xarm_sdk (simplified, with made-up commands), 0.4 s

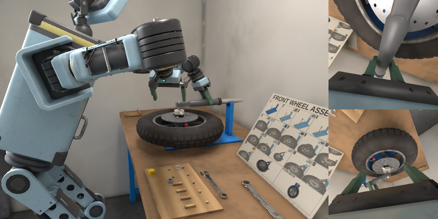R 420 -94 261, 27 44 -86, -85 52 0, 110. L 667 59 193, 40 -19 -90, 1 98 -20, 33. Base. Camera 158 -994 449, 25 94 -25, 97 -26 -2
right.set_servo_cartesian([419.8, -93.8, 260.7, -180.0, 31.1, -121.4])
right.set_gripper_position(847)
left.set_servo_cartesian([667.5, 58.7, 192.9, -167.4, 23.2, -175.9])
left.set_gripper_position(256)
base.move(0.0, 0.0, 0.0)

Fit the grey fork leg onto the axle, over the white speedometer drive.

right.set_servo_cartesian([419.1, -93.9, 261.1, -179.9, 31.2, -121.4])
left.set_servo_cartesian([666.2, 58.7, 180.0, -167.3, 23.3, -175.9])
left.set_gripper_position(3)
base.move(-0.1, -0.1, 0.0)
